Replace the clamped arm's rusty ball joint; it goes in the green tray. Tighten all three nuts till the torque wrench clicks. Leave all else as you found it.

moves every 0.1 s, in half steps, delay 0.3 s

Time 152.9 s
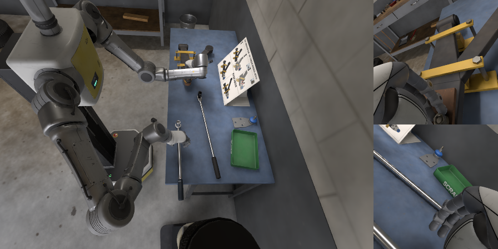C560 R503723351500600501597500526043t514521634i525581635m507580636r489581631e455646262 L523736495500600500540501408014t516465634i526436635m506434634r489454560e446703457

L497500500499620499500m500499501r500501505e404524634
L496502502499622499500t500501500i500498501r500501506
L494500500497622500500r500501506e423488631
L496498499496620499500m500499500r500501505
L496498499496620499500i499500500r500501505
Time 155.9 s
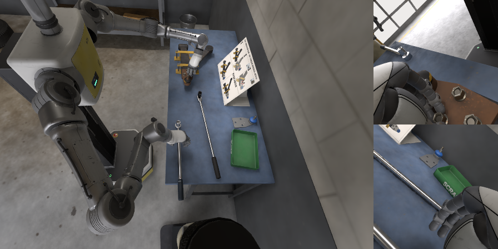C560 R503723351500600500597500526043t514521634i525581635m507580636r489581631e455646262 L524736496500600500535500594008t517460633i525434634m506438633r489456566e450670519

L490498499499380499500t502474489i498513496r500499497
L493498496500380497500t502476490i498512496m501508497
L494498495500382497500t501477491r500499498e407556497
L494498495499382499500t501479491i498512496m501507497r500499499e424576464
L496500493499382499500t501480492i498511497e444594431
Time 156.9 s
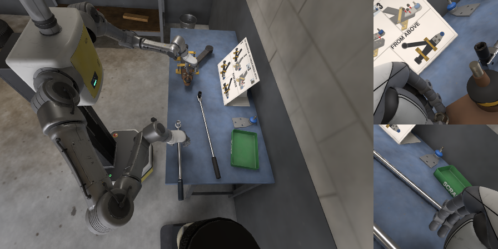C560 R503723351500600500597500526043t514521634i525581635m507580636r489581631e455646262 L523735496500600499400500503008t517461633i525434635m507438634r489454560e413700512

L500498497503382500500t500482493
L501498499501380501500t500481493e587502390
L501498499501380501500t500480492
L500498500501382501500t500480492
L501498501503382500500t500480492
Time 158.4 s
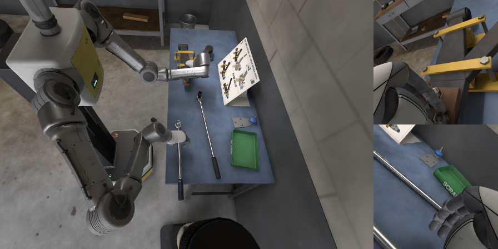C560 R503723351500600500597500526043t514521634i525581635m507580636r489581631e455646262 L523735494500600500565500424008t517461633i525434635m506438634r489454560e456694451

L496498504500510500500e493508513
L497498503500524500500i500499500m500499500e480520525
L496500504500560500500t500500499i500499500m500498500
L497500503499596499500t500502499i500497500m500496500e416560539
L494498503499614499500i500497500m500496500
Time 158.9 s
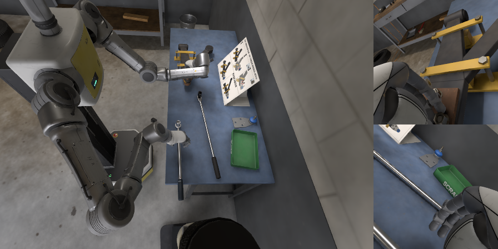C560 R503723351500600501597500526043t514521634i525581635m507580636r489581631e455647262 L523735495500600500558500419012t516463634i525433635m506437634r489454560e454697453

L494498500499620499500t500502500i500498500m500497500
L496498502500620497500i500501500m500499500e401542591
L497498503500618497500i500502500e405522633
L496500504499618499500t500502501i500501501m500498501r500502505
L494500503497620500500i500499501e426488631
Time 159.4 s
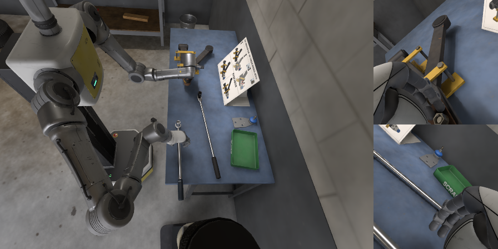C560 R503723351500600501597500526043t514521634i525581635m507580636r489581631e455646262 L523735495500600500469500405018t516466633i525430635m506432634r489454560e431711467

L496498502496620499500t500502501m500498501r500501507
L496496502497620497500t500502501r500501506
L499496501497620497500m501499500r500501505
L499496501496620499500r500501503
L499496504494618500500
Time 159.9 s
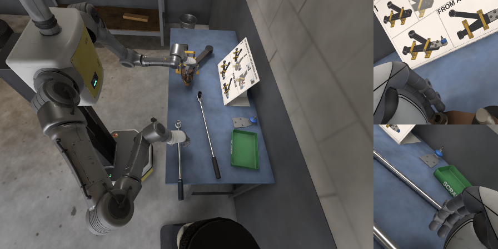C560 R503723351500600501597500526043t514521634i525581635m507580636r489581631e455646262 L523736495499600502402499479022t515468634i525430636m506430635r489456568e414706501

L499496504494618500500r500500501e549402588
L499496504494618500500i500503499
L497498500494618500500i500506498
L494498500497620500500i500510498e607444491
L490498499497620503500i501515497
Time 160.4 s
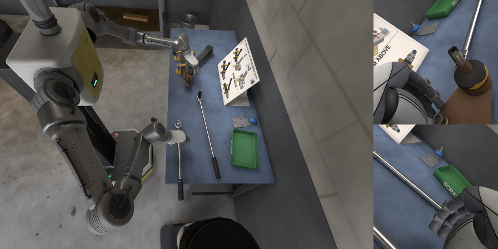C560 R504723351500600500597500526043t514521634i525581635m507580636r489581631e455646262 L524736495500600502433498574027t515469634i525422637m507430635r489456571e422684526

L486498498499622504500t500499500i503511498
L480496501500616506500t500494499m500502500r500500499e616446450
L470496505500580506500t501488496i506514497m500505498r500500497
L464496512500538508500t502480494i507517497m500508497
Lt501483494r500500497
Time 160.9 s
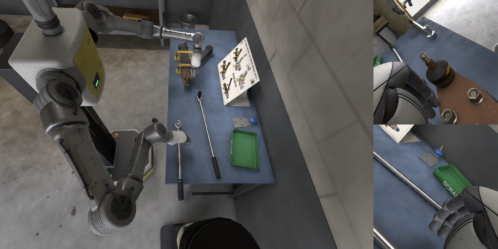C560 R504724351500600500597500525043t514521634i525581635m507580636r489581631e455646262 L528736494504600500526499597027t516468634i517418636m506431635r489456571e449671519

Lt500491497r500500497
L492500500500506503500t498510502i502498502m501491503r500500503
Lt499502501m501499501
Lt501488496i500503499m501506498r500500502
L497498497501500501500t503471488i498513495m500515494r500500497
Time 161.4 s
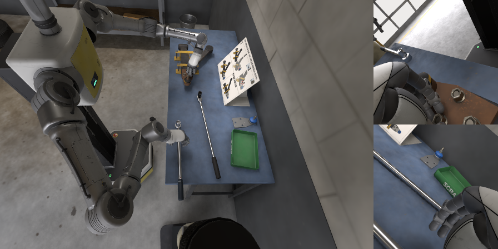C560 R502722352500600500597500526043t514521634i525581635m507580636r489581631e455646262 L523735496501600499540500591012t517462633i525432634m506434634r489456567e452669518

L496496499500498500500t503471487i498514495m499514494
L496496499500496500500t503471487r500500497
L496496499500488500500t503470486m499513494r500500497
L494496497500474500500t503470487i498512496
L494496497500440500500t503471487r500499497
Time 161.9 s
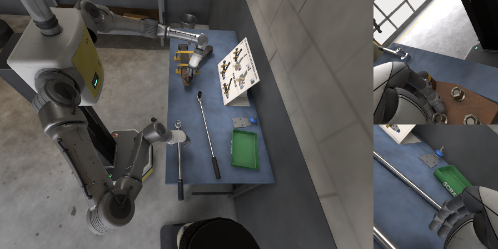C560 R503723352500600500597500526043t514521634i525581635m507580636r489581631e455646262 L523736496500600500540500592009t517460633i525434634m506437633r489457567e452669518

L494496497500404500500t503471487m501511495r500499497
L493498499500386500500t502473488i498512496m501510496r500499497
L493498499499382499500t502474489i498511496r500499498
L494498497499380499500t502475490i498510497m500510496r500499498
L494498495500380497500t501477491r500499499e406558494
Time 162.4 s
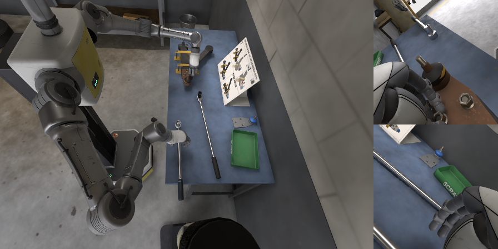C560 R503723351500600500597500526043t514521634i525581635m507580636r489581631e455646262 L523736496499600501481499598008t517460633i525434634m506437634r489455562e436675526

L494498495500382497500t501478491i499509497m499509496r500499499e424576464
L497498494500382497500t501479491e444592431
L497498494499382499500t501481492i499508497m499508496
L500498494501380499500t501482492
L500498494501380499500t500482493m500507497
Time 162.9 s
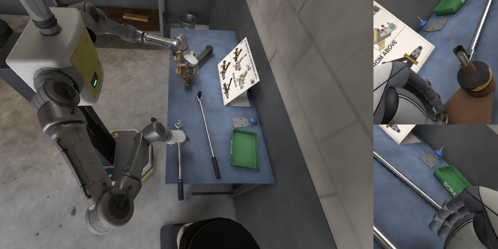C560 R503723351500600500597500526043t514521634i525581635m507580636r489581631e455646262 L523735496499600500406499534008t517460633i525433634m506437634r489454560e414691523

L501498496501380499500t501480492i498509497m500507497
L501496499503380500500t501477491i498510497m500508497
L501498499503380500500t501476490m500508496
L501498499503380500500t501476490e591502388
L501498499501382501500t501477490i499509497
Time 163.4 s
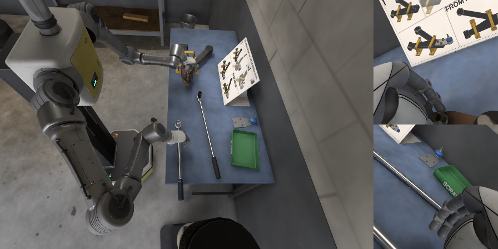C560 R503723351500600500597500526043t514521634i525581635m507580636r489581631e455646262 L522735495500600499424499436008t517460633i525434634m506438634r489454560e419709492

L501498501501382501500t501477491m500507497
L502496504501380501500t501478491i499508497
L502494507501378501500t501478491e617434399
L500496506501388501500t501478491e617418390
L500498500503430503500t501478491i499505498m500505497
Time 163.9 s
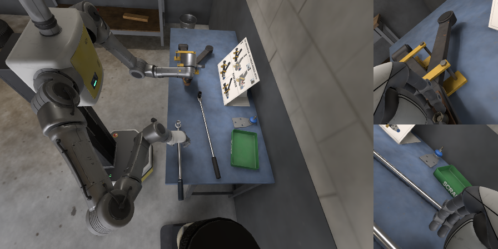C560 R503723351500600500597500526043t514521634i525581635m507580636r489581631e455646262 L523735495501600499517499402008t517461633i525434634m506438634r489454560e441705466

L497498500503472503500t501477491e536468471
L496498504t500480492i498508498m500507497
Lt500478491
Lt500483494i499507498m500506498
Lt500494498i500502499m500502499
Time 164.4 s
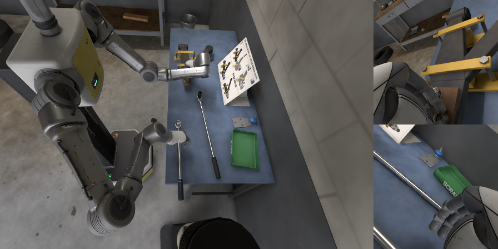C560 R503723351500600500597500526043t514521634i525581635m507580636r489581631e455647262 L523735494500600499565500424008t517460633i525434634m506438634r489454560e457694451

L496498504501502499500t500501500i501500500m500500499
L496498504501512499500i500499500m500499500e492508512
L497498503500526500500i500498500m500498500e477520525
L496498504500560500500t500500499e447544536
L497500503499594499500t500501500i500497500m500496500
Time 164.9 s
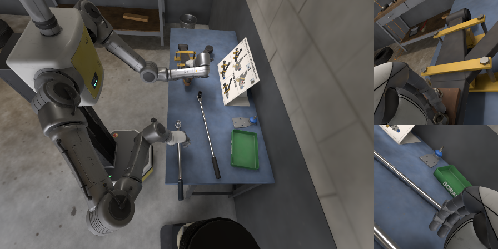C560 R503723351500600501597500526043t514521634i525581635m507580636r489581631e455646262 L523735495500600500562500422011t516463634i526433634m507437634r489454560e455695451

L494500503499614499500i500498500
L496498502499620499500t500501500i500499500m500497500e398554558
L494498503500620500500i500502500m500499500e401542594
L497498503499618499500t500500499i500503500m500501500e405522633
L497500503499618499500t500502500i500502500m500499500r500501503
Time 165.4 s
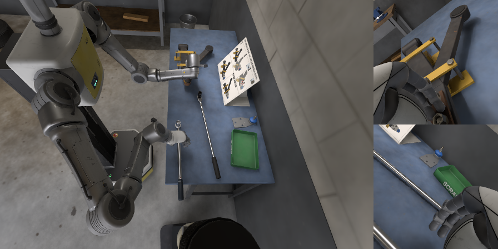C560 R503723351500600501597500526043t514521634i525581635m507580636r489581631e455646262 L523735495499600500489500401017t516465634i526430634m507433634r489454560e436709462

L496500502497620497500t499503501i500499501m500498501r500502506e425488630
L496498502497620497500t499503501i500498501m500497501r500502508
L497496503496620499500i500498501r500502507
L497496503496620499500t500501500i500499500r500501505
L499496504496618499500t500501500i500499500
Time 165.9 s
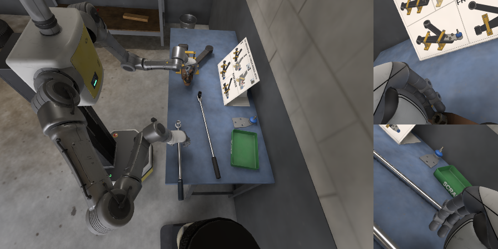C560 R503723351500600501597500526043t514521634i525581635m507580636r489581631e455646262 L523736495499600502408500460021t516468634i526431635m507431635r489456566e416709494

L499494504496618499500
L499494504496618499500r500500501e549404588
L499494501494618500500
L497496500494618500500i500507498e594430520
L496496502496618502500i500511498
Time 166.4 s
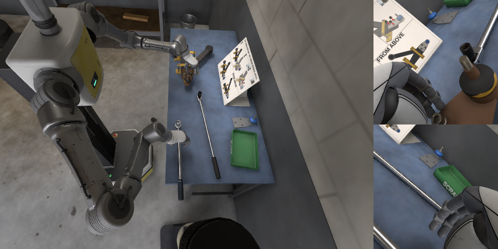C560 R503723351500600500597500526043t514521634i525581635m507580636r489581631e455646262 L523736496500600502419498559026t515469634i526424636m507430635r489457571e418688524

L491496497497620503500i500516497
L486496498499624504500t500499500i503510498
L479496502500618506500t501492498i505512497m500503499r500500499e616448447
L472494507500578506500t501484496i507515497m501506498r500500497e578462464
L465494511502538507500t502476491i508519496m501510496
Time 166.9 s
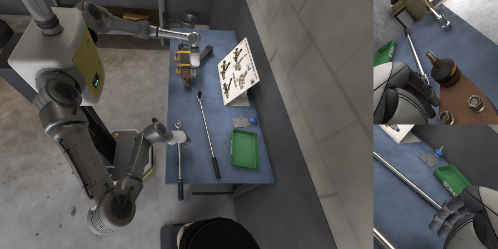C560 R504723351500600500597500526043t514521634i525581635m507580636r489581631e455646262 L527736494503600500508499600029t515469634i518416637m506431635r489457571e444673522

Lt502477491i502514497m500510496r500500497
Lt498509502i501499502m500493503r500500502
L497502497500502506500t499503501i501494502m501498501
Lt500489496i500501500m500504499r500499501
L497498497501498501500t503473489i499511496m500515494r500500497
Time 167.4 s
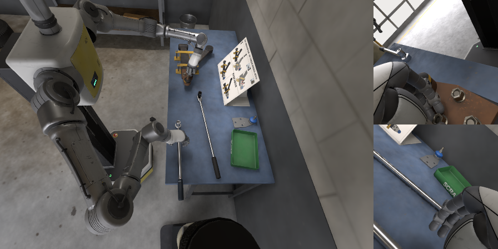C560 R502722352500600500597500526043t514521634i525581635m507580636r489581631e455646262 L523735496502600500541500591011t517461633i525433633m506435633r489457568e452669518

Lt502475490m499513495r500500497
L496496499500496500500t502475490i499508498r500500497
L496496499500488500500t503473488i499508498m499512495r500500497
L496496499500474500500t503471487i498509497m500512494
L494498497500440500500t503470486i498512496m500514494r500499497
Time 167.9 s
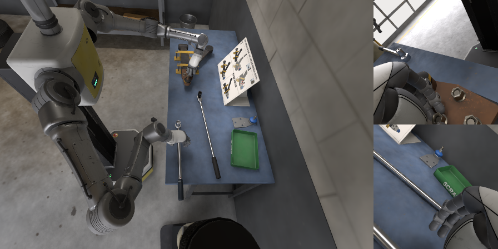C560 R503723351500600500597500526043t514521634i525581635m507580636r489581631e455646262 L523735496500600500540500592009t517461633i525434633m506437634r489457567e452669518

L494498497500404500500t503470487r500499497
L493498499499386499500t503471487r500499497
L494496500500382497500t502472488i498511497m500512495r500499497
L494498497500380497500t502474489i498510497m500511495
L496498496499380499500t502476490r500499499e406560494
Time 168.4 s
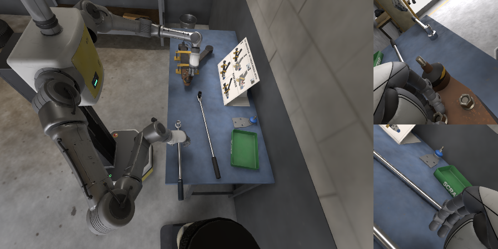C560 R503723351500600500597500526043t514521634i525581635m507580636r489581631e455646262 L523735496499600501481499598008t517460633i525434634m506438634r489455563e436675526

L496498496499382499500t501478491i499510497m499510495r500499499
L497498494500382497500t501480492i499509497e446594429
L498498496501380496500t501481493i499508497m499509496
L498498496503380497500t501482493m500508496
L500498497501380499500t501482493
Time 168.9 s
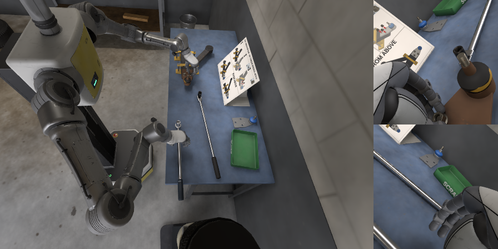C560 R503723351500600500597500526043t514521634i525581635m507580636r489581631e455646262 L523735496498600500406498534008t517460633i525434634m506438634r489454560e415690523

L500498497501380499500t500481492
L500498497503380500500t501480492i499509497m500509496
L501498499504380501500t501478491
L501496499504382501500t501478491e590500390
L501496501501382501500t501478491
